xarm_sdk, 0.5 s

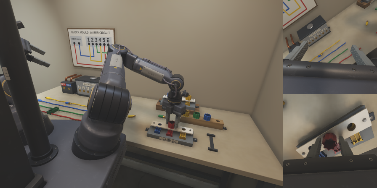R 345 -410 59, -1 0 -100, -57 -82 0, 44. L 313 239 368, 74 -37 -56, -63 -69 -37, 110. Base. Camera -327 -375 491, 91 17 -38, 19 -98 2
right.set_servo_cartesian([344.9, -410.3, 58.7, 179.8, 0.3, -34.9])
right.set_gripper_position(339)
left.set_servo_cartesian([312.6, 239.1, 367.9, -147.0, -47.6, -68.1])
left.set_gripper_position(850)
base.move(0.0, 0.0, 0.0)

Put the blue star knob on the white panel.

right.set_servo_cartesian([356.0, -426.9, 103.8, 179.8, 0.1, -18.8])
right.set_gripper_position(362)
left.set_servo_cartesian([312.2, 239.5, 367.9, -146.9, -47.6, -68.2])
base.move(0.0, -0.1, 0.0)
